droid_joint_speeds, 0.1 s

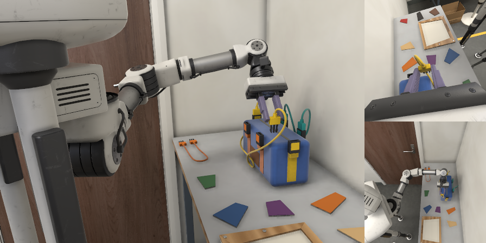R joints -43 102 83 80 37 94 80, 731 -104 223, -39 -54 -75, -82 57 2, 29. Torso joints 519. Base. Camera 1 -567 467, 62 73 -28, 75 -66 -6

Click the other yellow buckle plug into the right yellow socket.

[0.42, -0.18, 0.06, -0.69, 0.03, 0.15, 0.23, 1.00, 0.000, 0.000, 0.000, 0.00]
